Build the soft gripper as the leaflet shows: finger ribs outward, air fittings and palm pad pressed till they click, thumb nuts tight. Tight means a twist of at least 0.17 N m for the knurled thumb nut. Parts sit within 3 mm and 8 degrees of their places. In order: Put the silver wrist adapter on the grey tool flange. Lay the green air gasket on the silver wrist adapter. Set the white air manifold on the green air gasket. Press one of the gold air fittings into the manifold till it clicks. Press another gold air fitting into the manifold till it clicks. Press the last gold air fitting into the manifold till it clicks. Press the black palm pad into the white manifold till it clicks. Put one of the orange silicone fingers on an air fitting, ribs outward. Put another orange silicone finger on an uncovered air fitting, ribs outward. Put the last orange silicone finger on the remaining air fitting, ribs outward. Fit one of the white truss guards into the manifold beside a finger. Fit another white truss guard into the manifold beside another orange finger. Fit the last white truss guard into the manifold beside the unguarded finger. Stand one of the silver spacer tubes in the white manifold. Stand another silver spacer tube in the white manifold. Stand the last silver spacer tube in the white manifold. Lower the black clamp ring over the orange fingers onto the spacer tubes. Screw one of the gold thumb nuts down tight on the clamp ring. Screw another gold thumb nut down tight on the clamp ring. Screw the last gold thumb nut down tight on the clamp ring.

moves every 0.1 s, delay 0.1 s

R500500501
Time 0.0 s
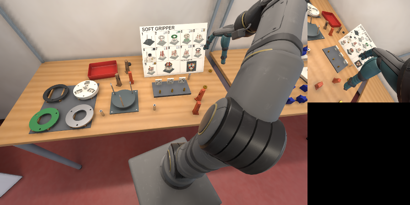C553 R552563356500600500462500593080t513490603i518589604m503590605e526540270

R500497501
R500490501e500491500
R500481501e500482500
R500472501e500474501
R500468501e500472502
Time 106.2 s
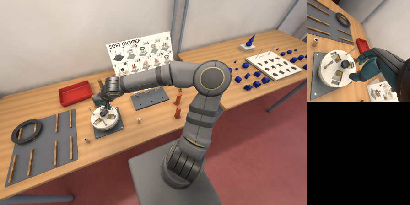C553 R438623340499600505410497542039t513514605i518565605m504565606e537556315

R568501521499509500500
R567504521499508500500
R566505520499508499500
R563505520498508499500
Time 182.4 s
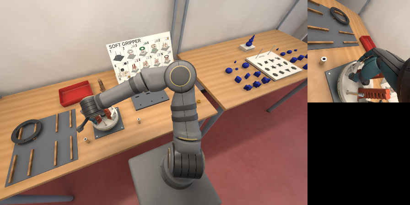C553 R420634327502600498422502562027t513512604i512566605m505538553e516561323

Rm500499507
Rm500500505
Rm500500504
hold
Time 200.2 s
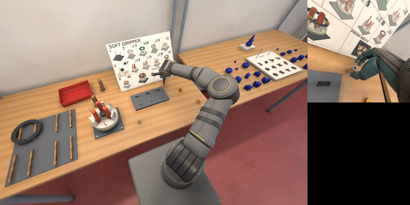C553 R514649411500600500512500599028t512519605i520560605m506560605e555577323

hold
hold
hold
R500500500t500504500i500498500m500498500
Rt500506500i500496500m500495500
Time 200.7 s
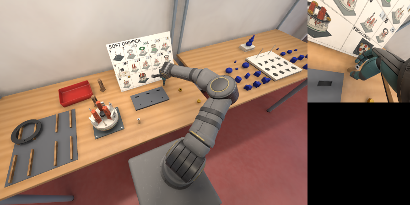C553 R514651411500600500512500599028t512519605i520560605m506560605e555578324

hold
Rt500505500i500496500m500495500
Rt500505500i500496500m500495500
Rt500505500i500496500m500495500
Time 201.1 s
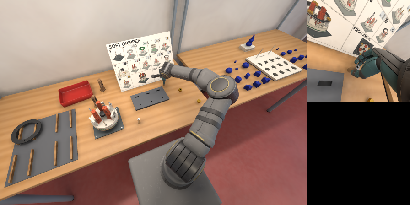C553 R514651411500600500512500599018t512525605i520556605m506555605e555578324

Rt500505500i500496500m500495500
Ri500496500m500495500
Rt500500499i500496500m499500500
Rt500500499i500495500
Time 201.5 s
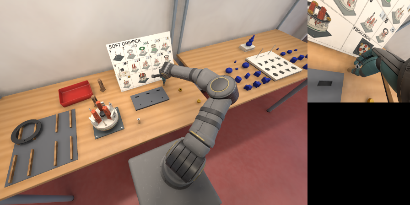C553 R514651411500600500512500599010t513528605i520551605m506550606e555578324

Rt500503499i500498500m500499499
Rt501508498m500496498
Rt501512497i499498499m500494498
Rt501510498m500495499
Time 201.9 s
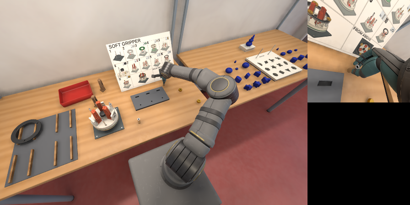C553 R514651411500600500512500599009t512528605i520550606m505550605e555578324

hold
Ri499496498m500495498
Rt501509497
hold
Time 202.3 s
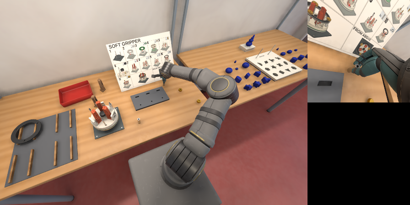C553 R514651411500600500512500599008t513529605i520550605m506550606e555578324

Rt501510497
Rm499495498
R500498500
R500489500
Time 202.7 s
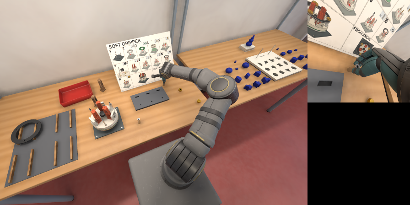C553 R514651411500600500512500599008t513529605i520550605m506550605e555578324

R500477500i499495499m500494498e502493495
R500463500e502488492
R500454500t500510497e501485490
R500448500m500494497e499483490
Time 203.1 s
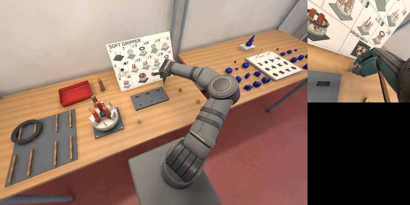C553 R514645411500600500512500599008t513529605i520550605m505550606e556576322

R500445500t500511496e497483490
R500444500e496484491
R500444500i499495498e495485492
R500450500t501512496e495488494
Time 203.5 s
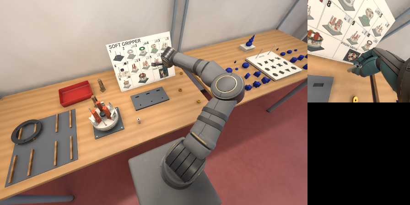C553 R514628411500600500512500599007t513529605i520550605m505549605e555570319

R499459500e495491496
R499474500
hold
hold
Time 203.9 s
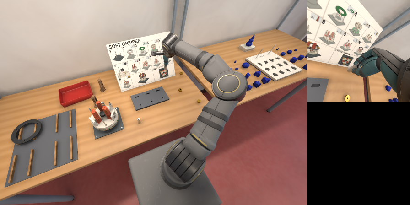C553 R514614411500600500512500599007t513529605i520550605m505549605e554567317

hold
hold
hold
B499505500
B498514500
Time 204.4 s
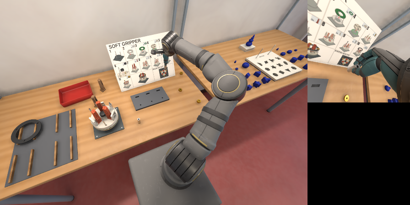C553 R514613411500600500512500599007t513529605i520550605m505549605e553567317

B496524500
B494534499
B493543499
B492551499
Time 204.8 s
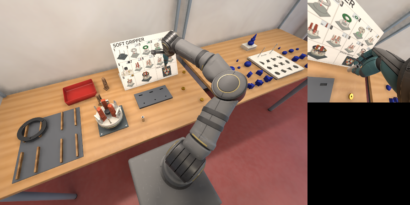C554 R514613411500600500512500599007t513529605i520550605m505549605e553567317

B491558499
B490564499
B489568499
B488570499
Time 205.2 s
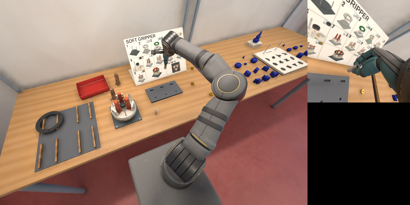C553 R514613411500600500512500599007t513529605i520550605m505549605e553567317

B488571499
B489571499
B489569499
Rt500511497m500493497 B490565499
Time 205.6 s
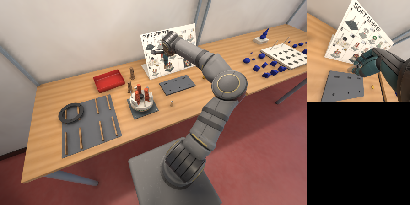C553 R514613411500600500512500599007t513529605i520550605m505549605e553567317

B490560499
B492553499
B493545499
B494537499
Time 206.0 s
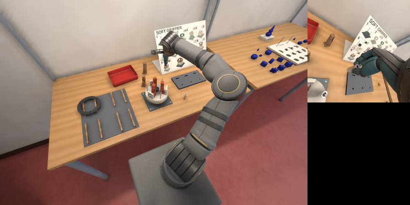C553 R514613411500600500512500599008t513529605i520550605m506549605e554567318

R502500501500500500500 B495527499
B497517500
hold
hold
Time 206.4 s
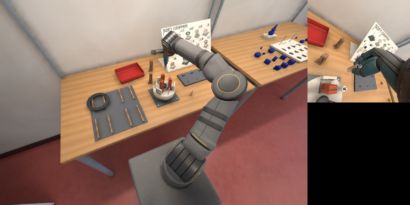C553 R515613411500600500512500599008t513529605i520550605m506549605e554567318

hold
hold
hold
hold
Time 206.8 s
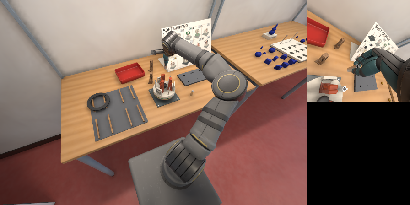C553 R514613411500600500512500599008t513529605i520550605m506549605e554567317

R499498499
R494489492500497500500
R486480483500494500500
R476477468500488500500
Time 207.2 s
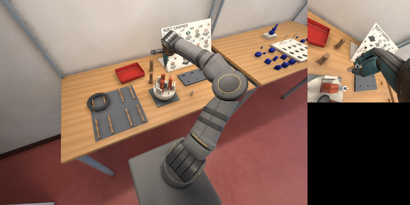C553 R513612410500600500511500599008t513529605i520550605m506549605e554566317

R467482456500484500500e509486477
R464496452500483500500e512490478
R466511455500484500500
R476525469499488500500
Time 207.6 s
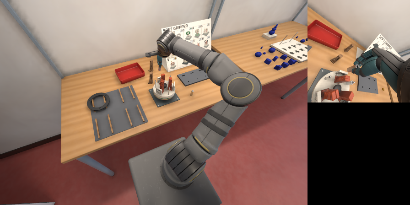C553 R504607397500600501494499600008t513529605i520550605m506549605e556562310

R486532482
R494526493
hold
R499505499
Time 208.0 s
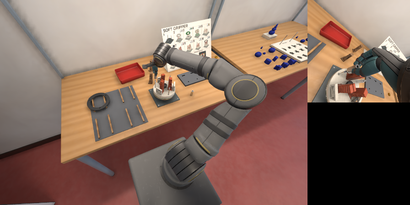C553 R499616391500600500486500599008t513529605i520550605m506549605e558562308

hold
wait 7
R500503500501500499500
R500507501501500498500
R500509500
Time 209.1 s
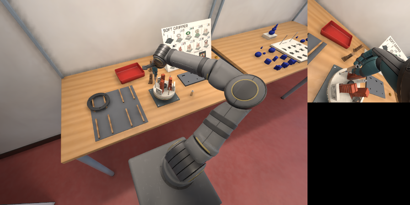C553 R499616391500600500486500599008t513529605i520550605m506549605e558562308

R500510500
R500510500500500499500
R500511501
R500515501e501505504
